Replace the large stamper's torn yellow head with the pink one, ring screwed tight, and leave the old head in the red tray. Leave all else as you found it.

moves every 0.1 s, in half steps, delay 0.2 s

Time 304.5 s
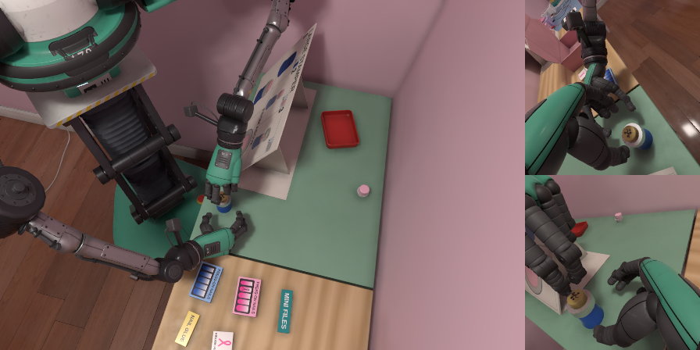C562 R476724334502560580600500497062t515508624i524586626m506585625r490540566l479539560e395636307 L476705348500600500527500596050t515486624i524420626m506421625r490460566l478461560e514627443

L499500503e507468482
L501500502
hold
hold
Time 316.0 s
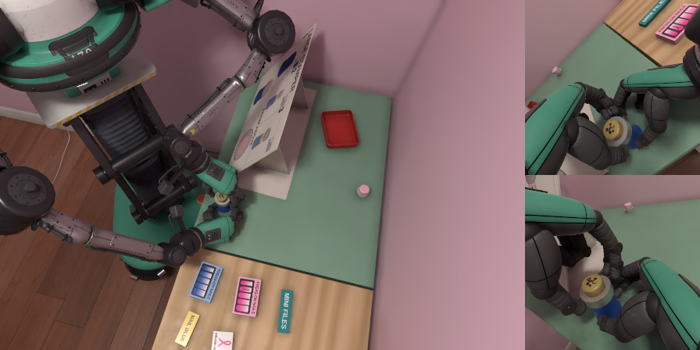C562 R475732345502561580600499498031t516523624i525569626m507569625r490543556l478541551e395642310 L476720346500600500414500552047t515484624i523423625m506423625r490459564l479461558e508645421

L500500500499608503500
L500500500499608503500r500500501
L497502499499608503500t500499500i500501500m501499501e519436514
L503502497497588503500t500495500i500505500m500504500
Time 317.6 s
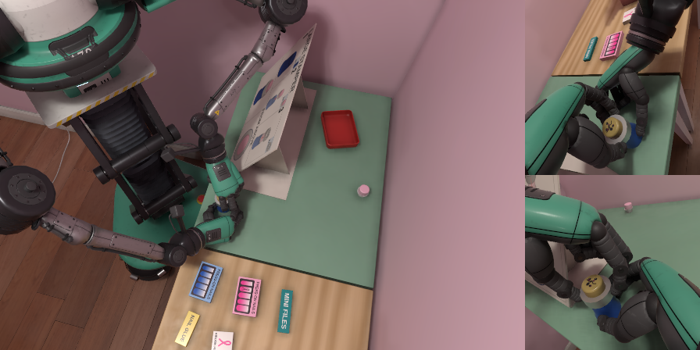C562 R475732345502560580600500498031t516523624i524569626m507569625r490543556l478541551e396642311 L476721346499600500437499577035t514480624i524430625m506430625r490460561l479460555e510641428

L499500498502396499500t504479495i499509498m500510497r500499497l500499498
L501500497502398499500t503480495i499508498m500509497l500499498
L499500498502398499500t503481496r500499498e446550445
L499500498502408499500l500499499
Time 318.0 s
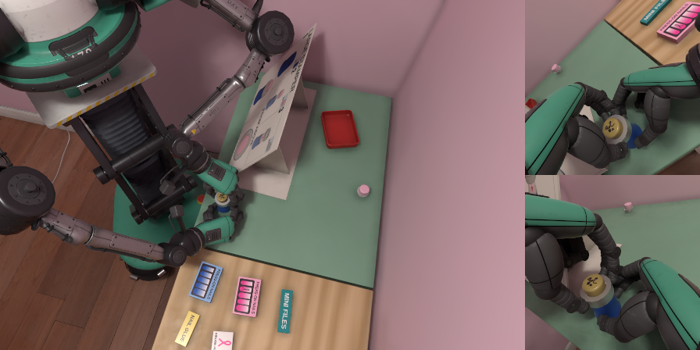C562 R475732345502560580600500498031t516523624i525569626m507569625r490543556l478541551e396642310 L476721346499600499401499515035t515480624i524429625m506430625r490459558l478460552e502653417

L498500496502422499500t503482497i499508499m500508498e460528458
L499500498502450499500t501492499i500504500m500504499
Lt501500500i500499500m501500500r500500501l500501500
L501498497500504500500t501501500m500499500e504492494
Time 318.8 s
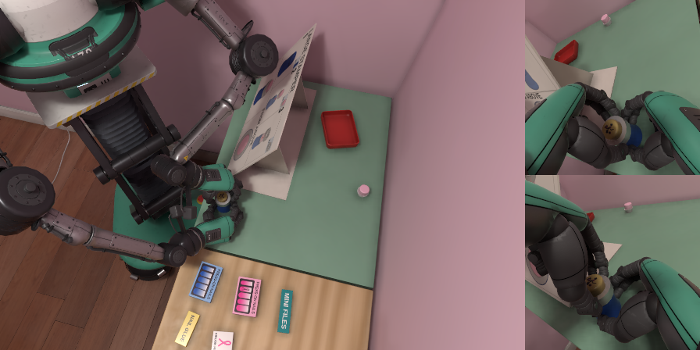C562 R475732345502560580600499498031t516523624i525569626m507569625r490543556l478541551e396642310 L476721346500600500403500477041t515483625i524427625m506427626r490459558l478460552e497656410

L501498502498608501500t500502500m500497500r500501501l501500501
L499498503499610503500t500500499i500499500r500500502l500500503e551436563
L498498501499610503500t500499500r500500502l500500503
L500498500498610501500i500499500r500501504l500500503
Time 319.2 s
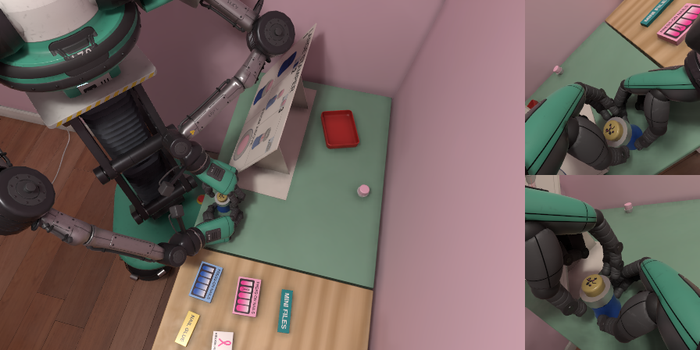C562 R475732345502561580600499498031t516523624i525569626m507569625r490543556l478541551e396642310 L476720346500600501419499559047t515485624i524424625m506423626r490459559l478460553e507645420

L501500502498608501500r500501505l500500503e529440559
L500500500497610503500m501499500l500500502
L497502499500610504500t500498500i500501500m502500500r500500504l501501504e521432513
L501502497499588503500t500494500i500505500m501505500
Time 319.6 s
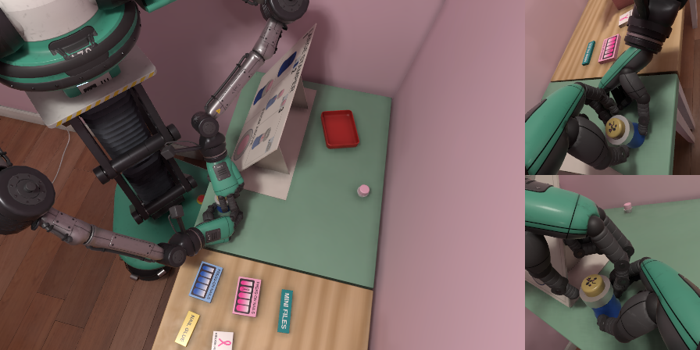C562 R475732345503560580600499497031t516523624i525569626m507569625r490543556l478541551e395642310 L476720346501600501476499597046t515485625i524423625m505424625r490460564l478460556e514633432

L503504497496560502500m500505500
L502504499499534503500t500499500i500504500m500505500
L504502498499518503500i500504500m500501500
L502500499501492502500t501491499m500504499r500500499
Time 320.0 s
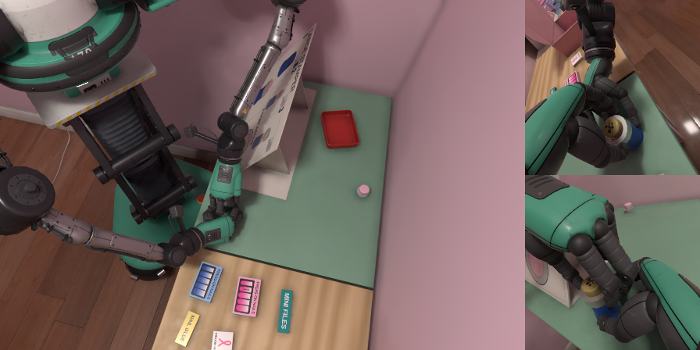C562 R475732345502560580600499498031t516523624i525569626m507569625r490543556l478541551e395642310 L476721346500600500524500597039t515482625i524428625m506428625r490460566l479461560e516623429

L498502501502462499500t502477495i499508498m500509497r500500497l500500498e496534526
Rm499488496 L499500503502434499500t503471492i498511497m499512496
L502500499500414500500t503476494i499510498m499510497r500500497l501500497
L501500497500402500500t503474493i499512497m500513496r500500497e482562493
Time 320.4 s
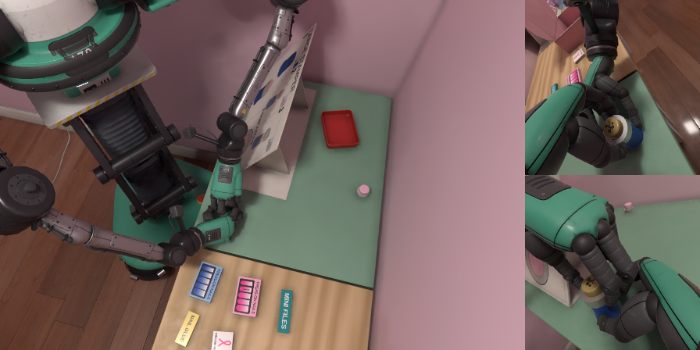C562 R475732345502561580600499498031t516523624i525569626m507569625r490543556l478541551e396642310 L476721346500600501494499600035t514479624i524429625m506429625r491460564l479461558e515628432

L501500497501398497500t503473493i499513497l501499497
L501500497501398497500t503475493i498512497r500500497
L501500497502396499500t505476494i498510498m499511497l500500498e468558440
L501500497502396499500t505478495i498509498m499510497r499500497l500500498
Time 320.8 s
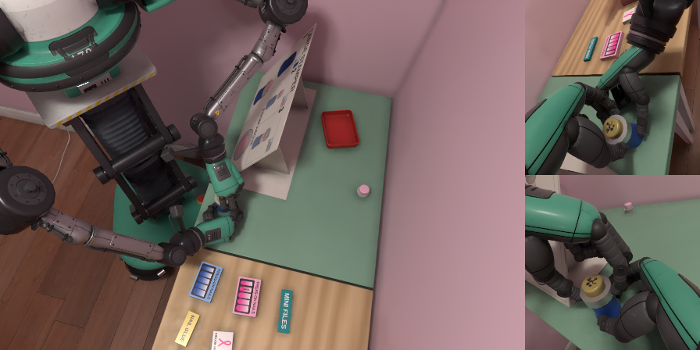C562 R475732345502560580600500498031t516523624i524569626m506569625r490543556l478541551e396642310 L476721346499600500437499577035t513480624i524430625m507430625r491460561l479460555e510641428

L499500498501398497500t504479495l500500498
L499500498501398497500t504480496i499508498m499509497r500499498l500499498e451554440
L499500498502398499500t504481496
L500500496502408499500r500499499l500499499
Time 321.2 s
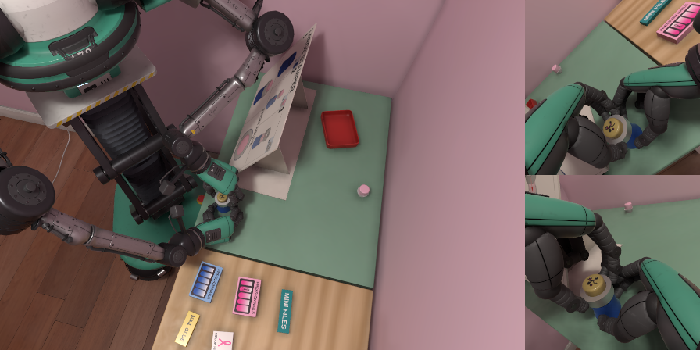C562 R475732345502561580600500498031t516523624i524569626m506569625r490543556l478541551e396642310 L476721346499600499401499515035t514480624i524429625m506430625r490460558l479460552e502652416

L499500498502422499500t503483497i499507499m500508498e459528461
L499500498502448499500t501492499i499503500m500504499
Lt500501500i500499500m501500500l500501500
L501500497500496500500t500501500m500499500
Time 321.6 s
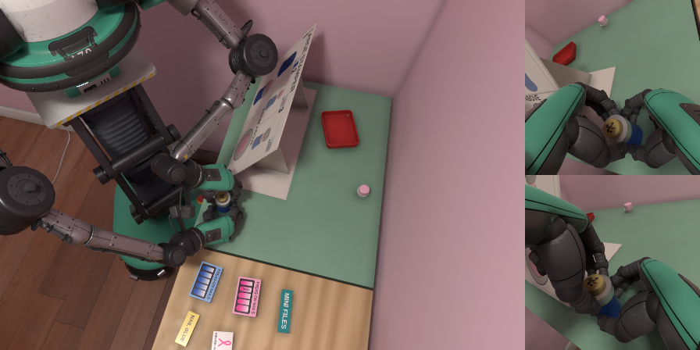C562 R475732345502560580600500498031t516523624i524569626m506569625r490543556l478541551e396642310 L476721347500600500407500462036t514480625i524429625m505429625r490459557l478459552e494658409

Lt501502500i500499500m500499500
L499500498t501502500i500498500m500498500
Lt501504500i500496500m500497500
Lt501503500i500496500m500495500r500501504l501500502
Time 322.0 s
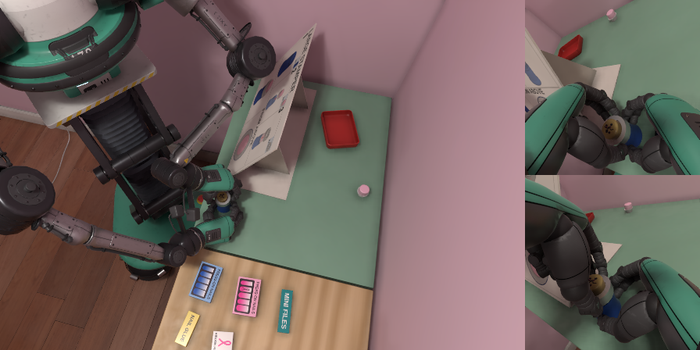C562 R475732345502561580600499498031t516523624i525569626m506569625r490543556l478541551e396642310 L476721346500600500408500461041t514483625i524427625m506427626r490459557l478460552e494659408

Lt501501500i500497500l501501505
L500498500500506500500m501498500r500499505
L500496500500520500500t500499500r500499504e515486505
L501494502500544500500t500499500r500500504l500500502
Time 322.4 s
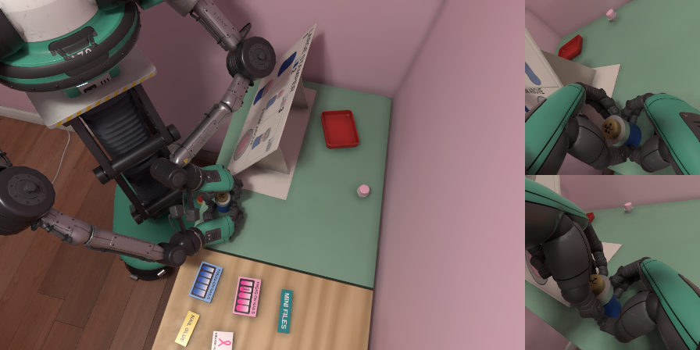C562 R475732345502561580600499498031t516523624i525569626m506569625r490543556l478541551e395642310 L476721346500600500408500462047t515485625i524423625m506422626r490460561l479461556e494658408

L503496501500574500500l500500502
L501498502498598501500e553452543
L501498502498606501500r500500501l500500502
L500498500498608501500
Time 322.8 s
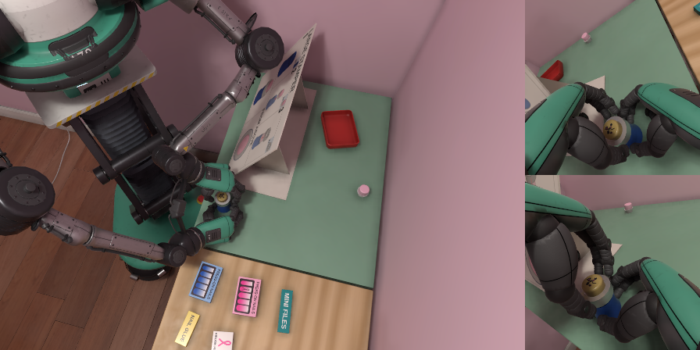C562 R475732345502561580600499498031t516523624i525569626m506569625r490543556l478541551e395642310 L476720346500600500400500509046t515484625i524423625m507422626r490460565l479461558e502652414

R499504503501500502500 L500498500498608501500e544438564
Rt502528492i497483495m499488497 L500498500498608501500
L501498502499608503500
L500500500499610503500e525438548
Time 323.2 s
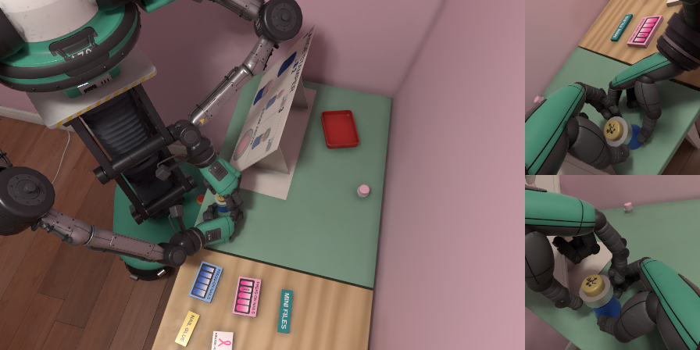C562 R475732345502560580600500497031t516523624i524569626m506569625r490543556l478541551e396642310 L476720346501600501436500576046t515484625i524423625m506423625r490460566l479461560e511639426

L498502501499610503500
Rt502527492i498484495m500489497 L501502497497596503500t500495500i500505500m500505500e516436496
L503502497497568503500m500505500
L504502498498542501500t500495500i500505500m500505500
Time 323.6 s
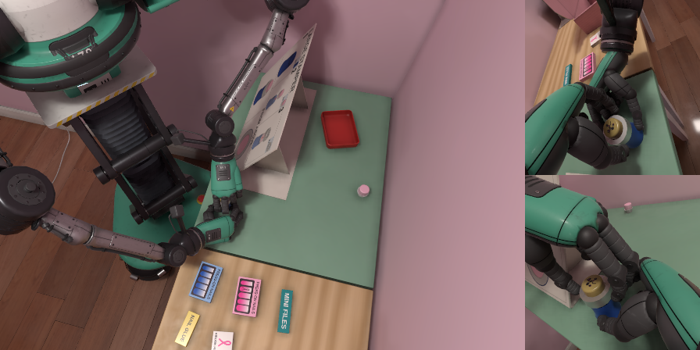C562 R475732345502560580600500497031t516522624i524569626m506568625r490543556l478541551e396642310 L476721346501600501506499600044t515483625i524424625m507424625r490460566l479461560e515627431

L502504499500522500500t500500499i500505500
Rt502526492i498485495m499490496 L502502499501500502500t500489498i499504499m500505498r500500499l500500499
L500502500501472502500t501476494i499509497m499510496r500500497l500500497
L500502500501442502500t502466490i498513496m499514495l501500497
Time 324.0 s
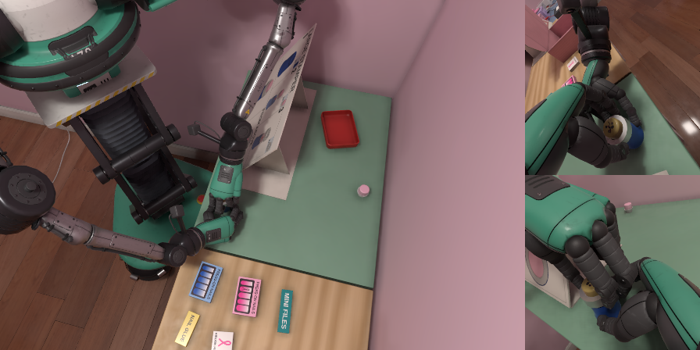C562 R475732345502560580600500497031t516523624i524569626m506568625r490543556l478541551e396642311 L476721346500600500524499597038t516482624i524429625m506428625r490460566l479461559e516622428

Rt502528492i498484495m499489497 L502500499502418499500t503468490r500500497e486562523
Rt502529491i498483495 L502500499501404497500i498514497m500515495r500500497l501499498
Rm500488496 L501500497499400498500t504470491i498513497m500514495l501500498e480556474
L501500497499398498500t503472492m500514496r500500497l500500498
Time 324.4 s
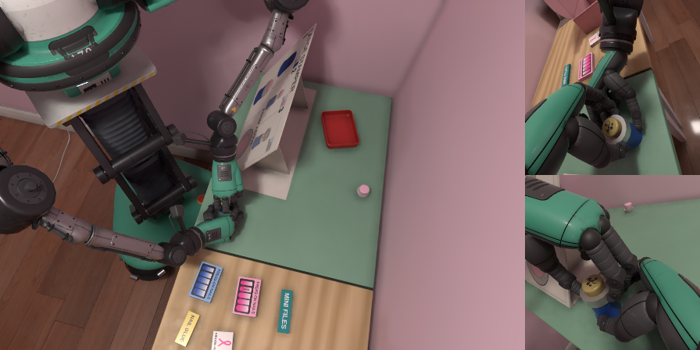C562 R475732345502560580600500498031t516523624i524569625m506569625r490543556l478541551e396642310 L476721346500600501473499596035t514479624i524429625m506429625r491460562l479460556e513634432

L503500497502398499500t503474493i499512497m500512496l500500498
R496504502 L502500499502398499500t503476494i499510498m500511497r499500497l500500498e464556437
L501500497502398499500t503478495i499509498r499499498l500499498
L501500497503398497500t503479495m500510497l500499498
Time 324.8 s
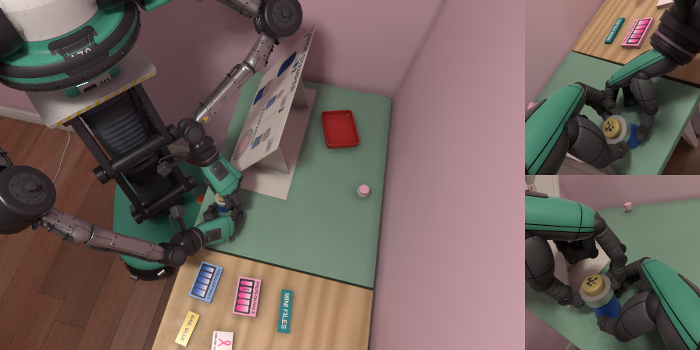C562 R475732345502560580600500498031t516523624i524569625m506569625r490543556l478541551e396642311 L476721346499600500416499554035t514479624i524430625m506429625r490460559l479460553e507646423

L499500498504400498500t503480495i499508498m500509497r500499499e450552443
L499500498502406499500i499507499r500499499l500499499
L499500498502416499500r500499499e457534460
Rt501527491i498483495 L499500498502440499500t502489498i499504499m500505499e473514466
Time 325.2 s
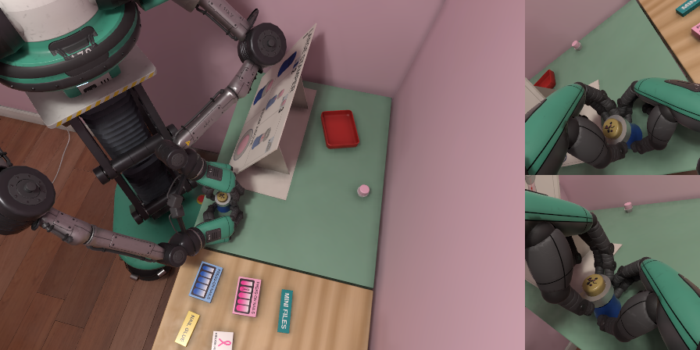C562 R475732345502560580600500498031t516523624i524569625m507569625r490543556l478541551e396642310 L476721346499600499402499479035t514479624i524429625m506428625r490459557l478459551e498656412

Lt500499500i500501500m500501500r500500501l500501500
L499498498500498500500t500501500i500499500m500499500r500501501
L499496498500516500500t501502500i500499500m500499500
L501494497500540500500t501502500i500498500m500498500
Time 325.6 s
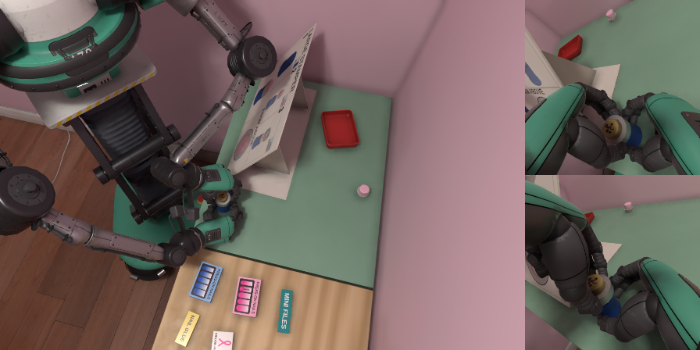C562 R475732345502560580600500498031t515523624i524569625m507569625r490543556l478541551e396642310 L476721346500600500407500463039t514481624i524428625m506427625r490459557l478460551e495658408

L501496497500574500500t500502500i500498500m500498500
L500498500498598501500t500503500i500496500m500497500e552450541
L499498503498608501500i500497500
L499496503498610501500r500500501l501500501
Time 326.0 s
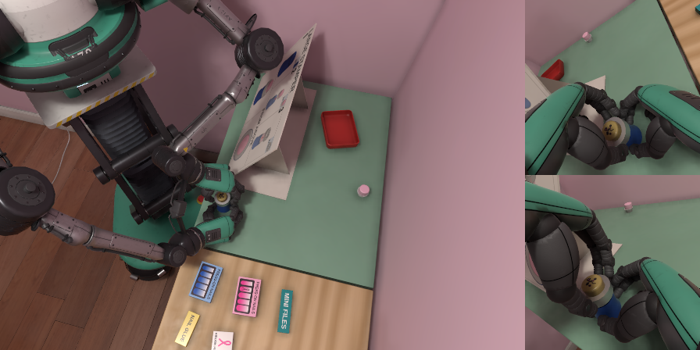C562 R475732345502560580600500498031t515523624i524569625m507569625r490543556l478541551e396642310 L476720346500600500400500508044t514484624i524426625m506424625r490459558l478460551e501652413

L499498503498608501500e547438565
L500500500498608501500i500499500r500500503l501501502
Rt502528491 L500500500499610503500t501499500r500500504l501502503
L500500500499610503500m500499500r500500504e524438551
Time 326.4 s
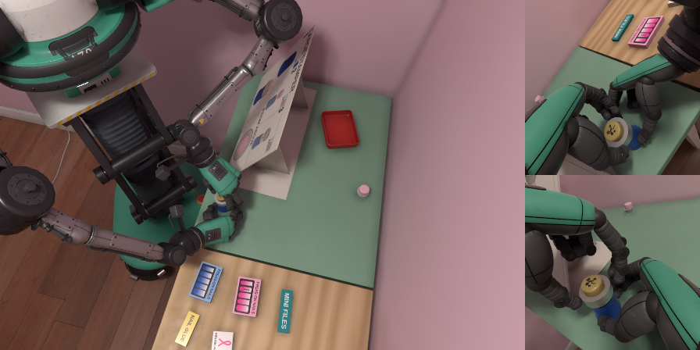C562 R475732345502560580600500497031t515523624i524569625m507569625r490543556l478541551e395642310 L476720346501600501443500582046t514485624i524424625m506424625r490459560l479460553e511639426

L496500502499610503500r500500502
L502502499499596503500t500495500i499505500m500504500r500500504l500499505e516436497
L503504497497570503500t500495500m500505500
L503504497497544503500t500495500i500505500m500505500
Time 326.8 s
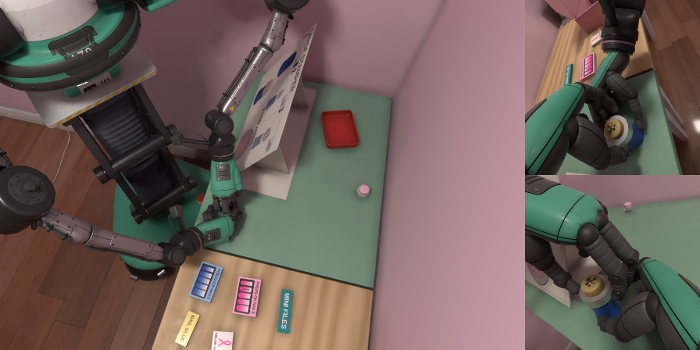C562 R475732345502560580600500497031t515523624i524569625m507569625r490543556l478541551e395642311 L476721346501600501511499599042t515482624i524426625m506426625r490460564l479461558e515627431

L502502499498522501500t500501500i500505500m500504500l500500501
L502500499500498500500t501489498i500504499m500504499r500500499l500500499
L500500500503472501500t501476495i499510498m500509497r500500497l500500497
L500500500503444501500t503466490i498514496m500512495e490550528
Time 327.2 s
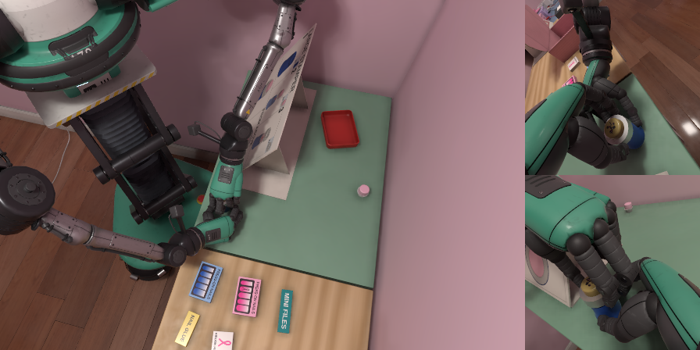C562 R475732345502560580600500498031t516523624i524569625m507569625r490543556l478541551e396642310 L476721346501600500524500597038t515482624i524429625m506430625r490460566l479461559e516623429

L500500500500420500500t503469491r500500497l501500497e486558519
L500500500499404498500i498515496m499514495r500500497
L501500497499400498500t504472492m499513496l501499498
L500500496502400499500t504474493i498513497m500512496r500500497l500499498e476556454
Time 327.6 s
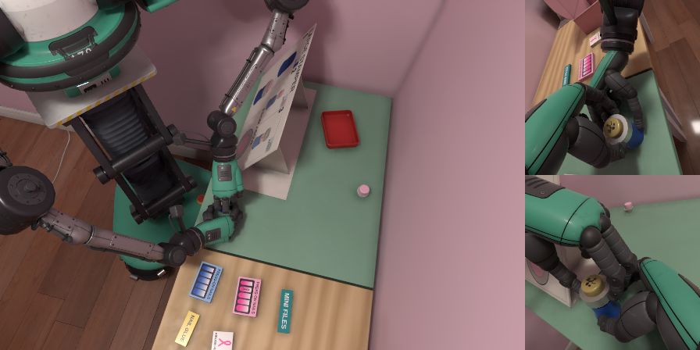C562 R475732345502560580600500498031t515523624i524569625m507569625r490543556l478541551e396642310 L476721346500600500464499593035t514480624i524429625m506430625r490460561l479461556e513634432

L501500497502398499500t504476494i498512497m500510497l500500498
L499500498501398497500t504477495i499511498r500499497l500500498
L499500498501400497500t504479495i499510498m499509497l500499498e457556436
L499500498502400499500t504480496i499509498m500508498
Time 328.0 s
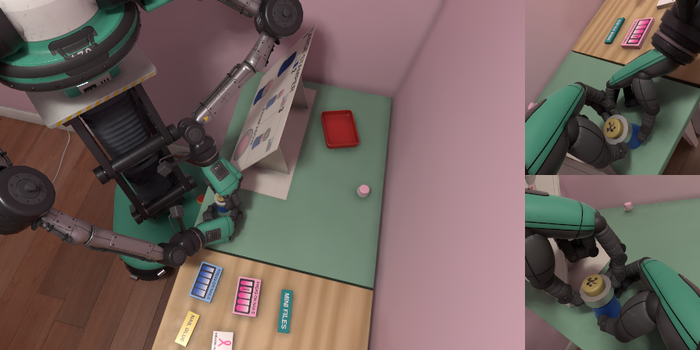C562 R475732345502560580600500498031t515523624i524569625m507569625r490543556l478541551e396642310 L476721346499600500416499554035t514480624i524429625m506430625r490459559l479460553e507646423

L500500496502398499500t504481496r499499498l500499499
L499502498502404499500m500507498l500499499e450546449
L499502498502418499500r499499499
Rt503528492m499488496 L499500498502442499500t502489498i499505499m500504499e473516468
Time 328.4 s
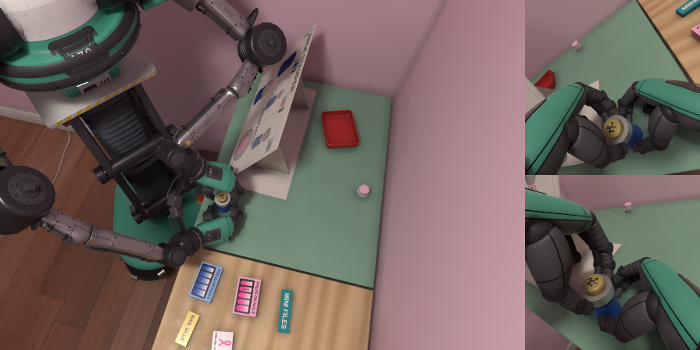C562 R475732345502560580600500498031t515523624i524569625m507569625r490543556l478541551e396642310 L476721347499600499401499486036t514480624i524430625m506430625r490458556l478459552e498656412

L500500496502472499500t500499500i500501500m500501500r500500501l500501501
Lt500501500i500499500m500499500
Lt501502500i500499500m500499500
Lt501502500i500498500m500498500
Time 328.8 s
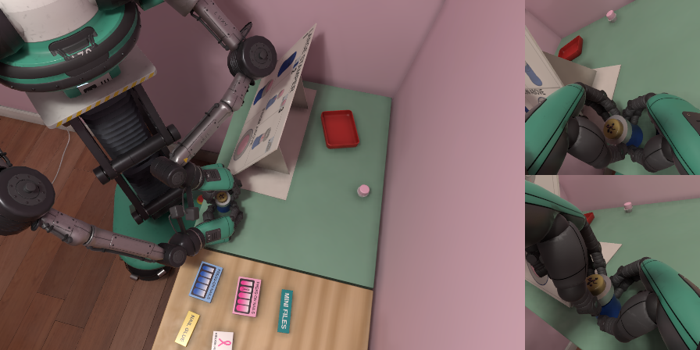C562 R475732345502560580600500498031t516523624i524569625m506569625r490543556l478541551e396642310 L476721347500600500408500461038t513482624i524429625m506429625r490458557l478459552e494658408

L499500498t501502500i500497500m500498500
Lt501503500i500495500m500495500r500500502l501500502
Lt501501500m501495500r500500504
Rt503527492i498484495 L500500500500504500500r500501503l501503503
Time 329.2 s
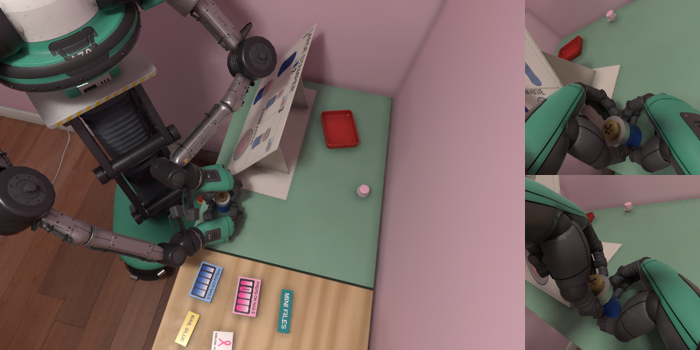C562 R475732345502560580600500498031t516523624i524569625m506569625r490543556l478541551e396642310 L476721346500600500408500461046t514485624i524424625m506424625r490458558l478459553e494658408

L501496502500516500500t501499500m500499500r500503504l501502503
L501494502500534500500r500502504l501501503
L500496500498564501500l500500502
L498498501498592501500r500500502l500500502e549454538
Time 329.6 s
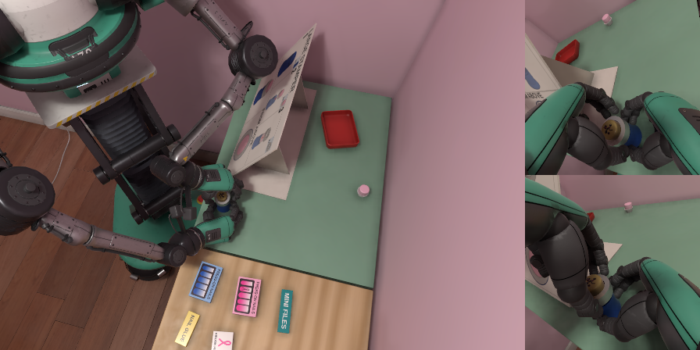C562 R475732345502560580600500498031t516523624i525569625m506569625r490543556l478541551e395642310 L476720346500600500404500473047t515484624i524423625m506422625r490461563l479461557e496657409

L499498503498606501500r500500502l500500502
L501498502500608500500e553438558
L501498502500608500500r500499501
L500498500499608503500
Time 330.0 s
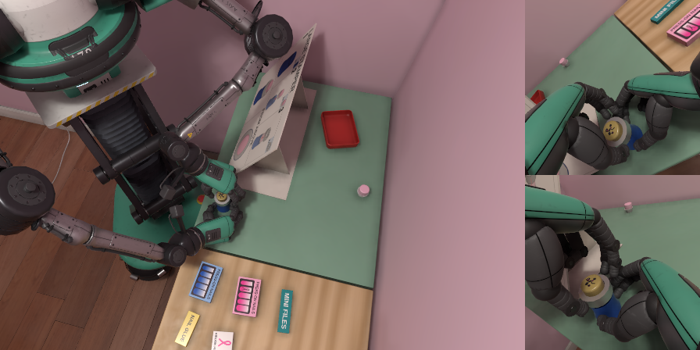C562 R475732345502560580600500498031t516523624i525569625m506568625r490543556l478541551e396642310 L476720346500600500409500542047t515484624i524423625m506422625r490461565l479461559e506646419

L500500500499608503500e534438564
L500500500496608502500
L498500501497608503500e522436532
L500502500499602503500t500497500i500503500m501502501
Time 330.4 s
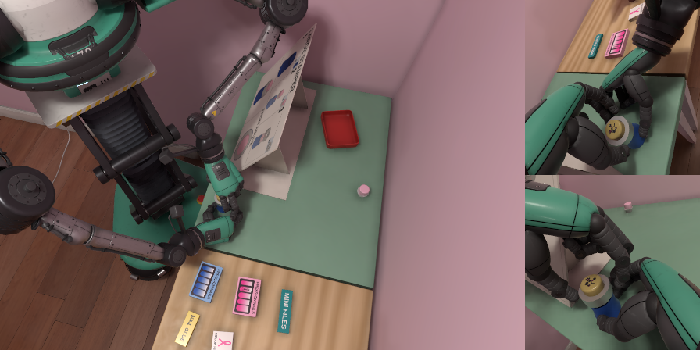C562 R475732345502560580600500497031t516523624i525569625m507568625r490543556l478541551e395642310 L476720346501600501464499593046t515484624i524423625m505425625r490460566l479461559e513634431

L503502497499578503500t500495500i500505500m500505500
L503502497497552503500t500495500i500505500m500505500
L501502497499528503500t499500500i500505500m500506500
L502500499500508500500t500499500i500501500m500501500
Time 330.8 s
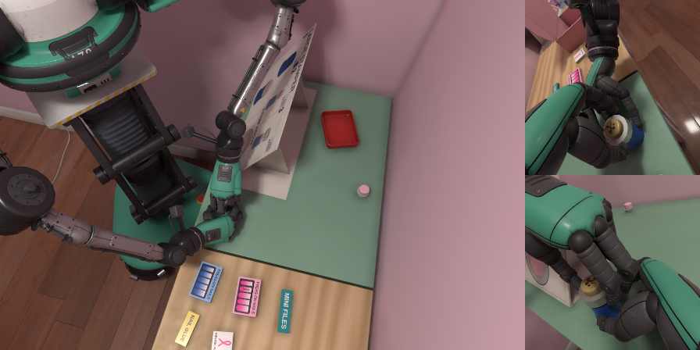C562 R475732345502560580600500498031t516522624i525569625m506568625r490543556l478541551e395642310 L476721346500600500524500597039t516482625i524427625m506428625r490460566l479461559e516623429

L500502500500480500500t500485497i499505499m500505498r500500499l500500499
L500502500501452502500t502472493i499510497m500510496r500500497l501500497e492548532
L500500500503424501500t503467490i498514496m500513495
L502500499502408499500t504470491r500500497l501499497e483560505
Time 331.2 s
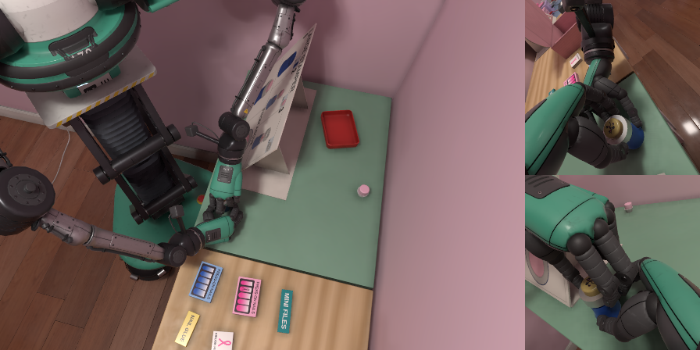C562 R475732345502560580600500498031t516522624i525569625m506568625r490543556l478541551e396642310 L476721346500600501504499600035t514479624i524429625m506429625r490460564l479461557e515627431

L501500497499400498500m499514495r500500497l501499497
L501498497499398498500t504472492m499513496e476558460
L501500497501396497500t503474493i499513497r500500497l500500498
L501500497501398497500t503475494i499512498m500511497l500500498e466558436
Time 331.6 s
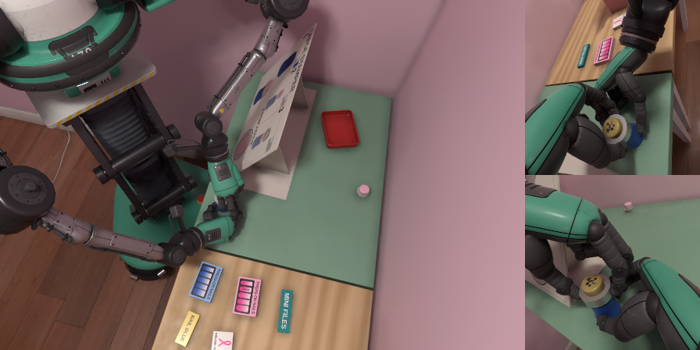C562 R475732345502560580600500498031t516522624i525569625m506568625r490543556l478541551e396642311 L476721346499600500438499578035t515479624i523429625m506430625r490460561l479460554e511639430

L501500497502398499500t503477494i499510498m500510497r500499497
L501500497502398499500t503478495m500509497l500499498
L499500498502398499500t503480495i499508498m500508497e449552441
Rt501527492m499489497 L499500498501402497500t504481496m500508498r500499499
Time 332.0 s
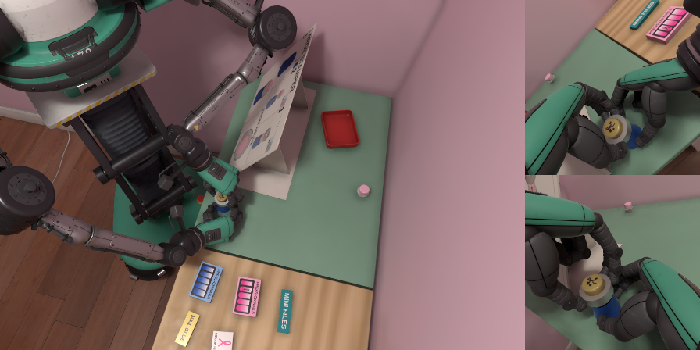C562 R475732345502560580600500498031t516523624i525569625m506568625r490543556l478541551e396642310 L476721346499600500401499517035t514480624i524430625m506430625r490459558l479460552e504651418

L499500498501412497500t504482496l500499499
L499500498502430499500t503487498i499506499m500506499e468518461
L499500498502462499500t501496500i500502500m500502500l500500501
L500500496500492500500t500501500i500499500m500499500r500501500l500501501
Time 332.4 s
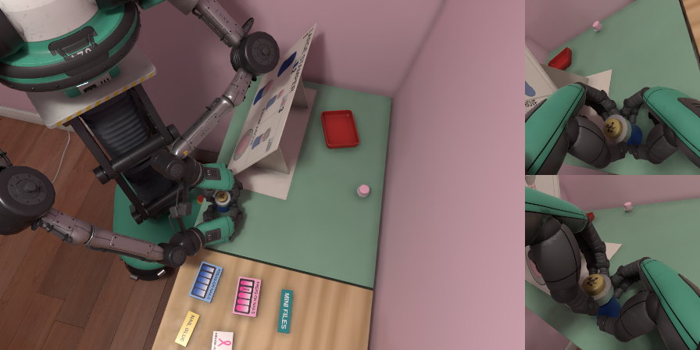C562 R475732345502560580600500498031t516523624i525569625m506568626r490543556l478541551e396642310 L476721347500600499406500465036t515480624i524429625m506429625r490459557l478459551e495658409

L501496497501512502500t500501500i500499500
L501494497500530500500t500501500i500498500m500498500
L499494498500564500500t500502500i500498500m500498500e536468519
L500498500500594500500t500504500i500495500m500496500r500500502l501500501
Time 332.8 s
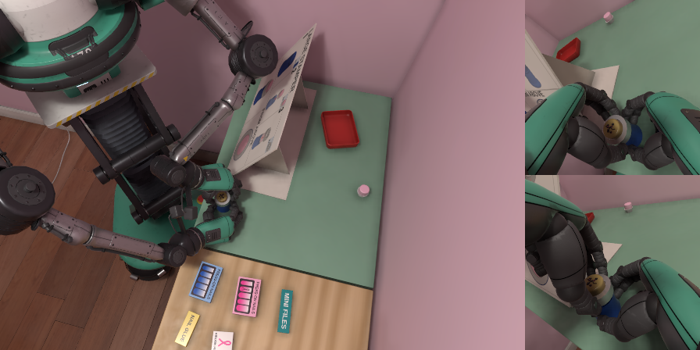C562 R475732345502560580600500498031t516522624i525569625m506568626r490543556l478541551e396642310 L476720346500600500405500470040t514482625i524428625m506427625r490459557l478459552e496656409

L501498502498606501500t501503500m500496500l500500503
L499498503498608501500t501501500r500500505l500501503e553440558
L499498503498608501500t501499500
L500498500499608503500l501502503
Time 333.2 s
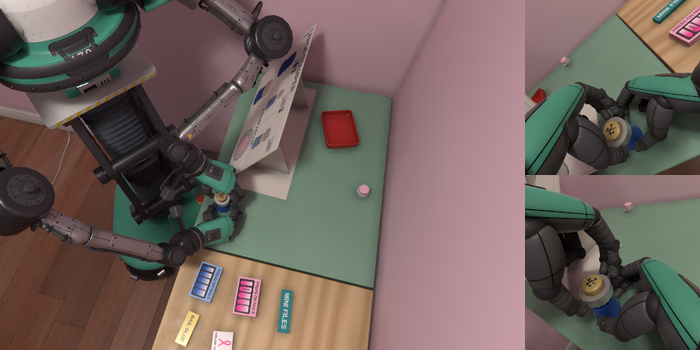C562 R475732345502560580600500498031t516522624i525569625m506568625r490543556l478541551e395642310 L476720346500600500413500549047t515485625i524423625m506422626r491460561l478460555e506646418

L500500500499608503500r500500502e532438565
L500500500498610501500r500500502l501501503
L498500501499610503500m501499500
L500502500499602503500t500496500i500504500m501503500r499500503l500499502e518436506
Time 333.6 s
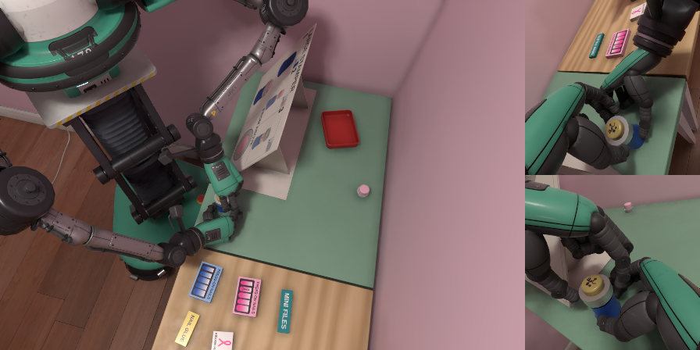C562 R475732345502560580600500497031t516522624i525569625m506568626r490543556l478541551e395642310 L476720346501600501473499596046t515484625i524423625m506424625r491460564l479462558e513634430

L503502497497578503500t500495500i500505500m501505500
L505504496497550503500t500495500i500505500m500505500
L504504498499526503500t500500499i500505500m500505500
L502502499500508500500t500492498i499503499m500503499r500500499
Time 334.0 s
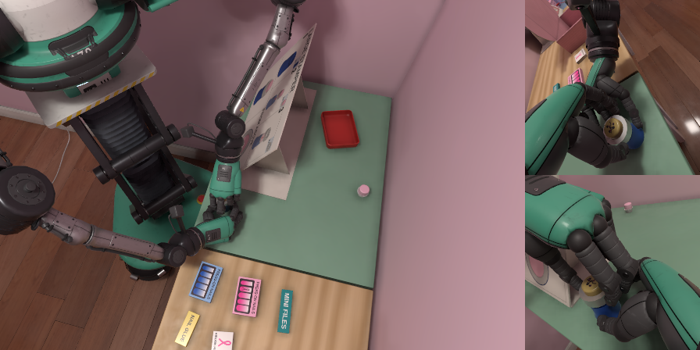C562 R475732345502560580600500497031t516523624i525569625m506568626r490543556l478541551e395642310 L476721346500600500521500598039t515482625i524427625m506427625r490460566l479461559e516623429

L500502500500480500500t501479495i498508498m500508497r500500497l500500498
L500500500503452501500t501475495i498510498m500509497l501500497
L503500501503424501500t502475494i499510498m499509497r500500497e489556524
Rt501526492i497485495m500490496 L502500499502408499500t503473493i499512497m499511496r500500497l501499497
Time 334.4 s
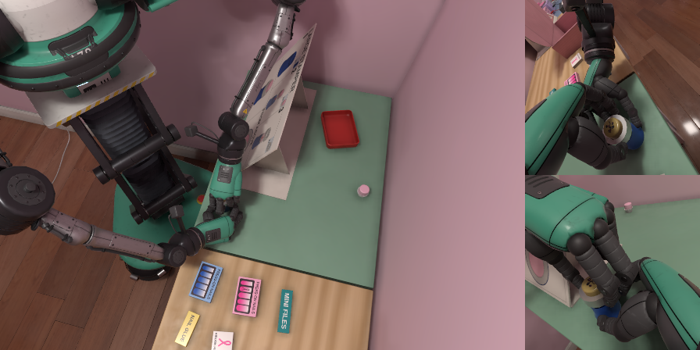C562 R475732345502560580600500498031t516522624i525569625m506568626r490543556l478541551e396642310 L476721346500600501510499600036t515480624i523428625m507429625r490460564l479461558e515626431

L501500497499400498500t503472492i499514497m499512496
L501500497499400498500r500500497l500500498e476558460
Rt501527491i498484495m499489496 L501500497501400497500t503473492i498512497r500499497l500500498
Rt502529491i498483495m499488496 L501500497501400497500t503475493m500510497l500500498e466556436
